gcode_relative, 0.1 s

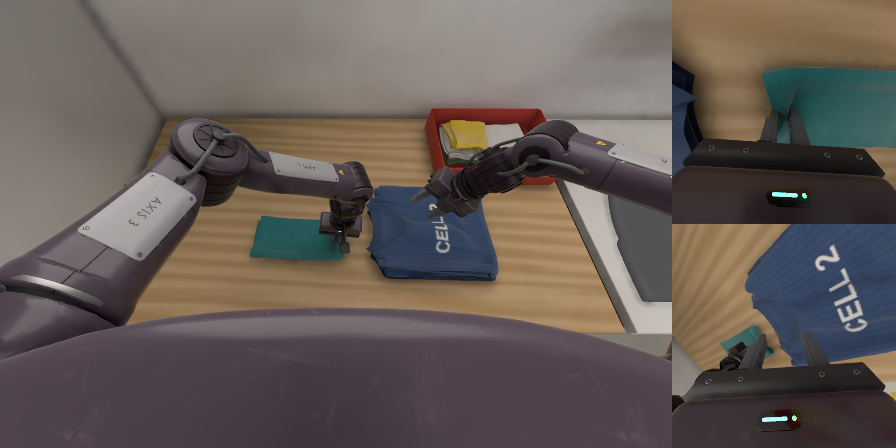R 470 -223 180, 20 35 -91, -46 -79 -41, 50. L 453 -1 16, 1 13 -99, 6 99 13, 14. Base. Head 0 62. Camera 120 -2 747, 47 0 -88, 0 -100 0

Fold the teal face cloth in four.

T2 G91 G1 X0.5 Y1.5 Z0.1 A0.0 B0.0 C0.0 S12.9
